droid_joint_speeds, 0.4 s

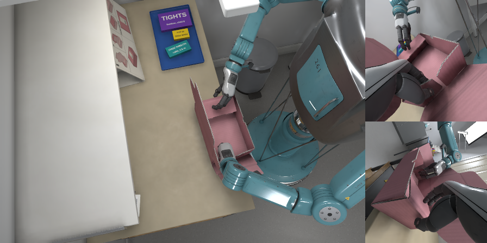R joints 23 47 -52 119 31 -32 -24, 430 -105 77, 55 9 -83, 21 95 24, 45, tips 16 22 124, 21 80 125, 4 84 125. L joints 40 29 -43 84 75 -74 -62, 453 125 39, 1 -1 -100, 3 100 -1, 0, tips 17 -41 123, 21 -53 125, 4 -52 123. Torso joints 349. Base. Camera 641 353 1135, -5 -35 -94, -98 21 -2

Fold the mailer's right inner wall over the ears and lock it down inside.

[0.22, -0.06, -0.32, -0.16, -0.05, 0.11, -0.50, 0.47, -0.003, -0.047, 0.006, 0.001, 0.025, 0.002, 0.000, -0.004, 0.002, 0.00, 0.00, 0.00, 0.01, 0.00, 0.00, 0.01, 1.00, 0.000, 0.000, 0.000, 0.000, 0.000, 0.000, 0.000, 0.000, 0.000, 0.000, 0.000, 0.000, 0.000]
